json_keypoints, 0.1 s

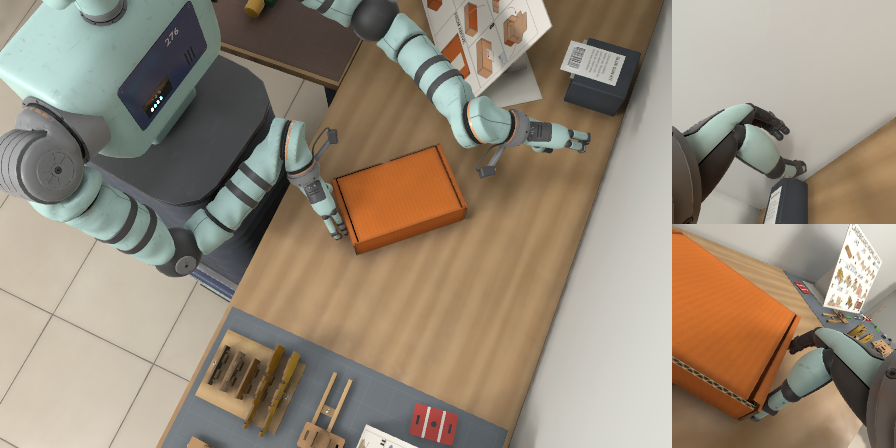R 362 27 39, 16 17 -97, 72 -69 0, 81, tips 13 -11 103, 18 87 105, 3 90 105. L 697 302 163, 36 40 -85, -83 -28 -48, 43, tips 13 -11 104, 17 -67 106, 4 -67 105. Base. Camera 689 -303 1212, -25 24 -94, 85 52 -9
{"right": {"points": [342.2, 5.8, 156.0, 325.3, 61.5, 39.7, 397.9, -8.1, 39.3], "thumb": [12.6, -11.2, 103.0], "index": [17.6, 86.8, 105.0], "middle": [3.4, 90.0, 104.9]}, "left": {"points": [654.7, 254.6, 265.0, 671.1, 293.2, 148.2, 723.8, 310.9, 178.7], "thumb": [12.6, -11.3, 104.4], "index": [17.4, -67.2, 105.6], "middle": [3.5, -67.3, 105.2]}, "base": [0.0, 0.0, 0.000]}

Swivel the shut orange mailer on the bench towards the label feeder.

{"right": {"points": [331.4, 36.8, 156.4, 321.3, 93.8, 39.9, 386.3, 17.0, 40.1], "thumb": [13.2, -11.5, 103.2], "index": [17.8, 89.9, 103.7], "middle": [3.9, 90.0, 105.0]}, "left": {"points": [646.3, 273.3, 261.4, 667.3, 317.3, 147.3, 714.3, 340.8, 182.5], "thumb": [12.7, -11.2, 103.9], "index": [17.4, -67.4, 105.7], "middle": [3.5, -67.4, 105.2]}}
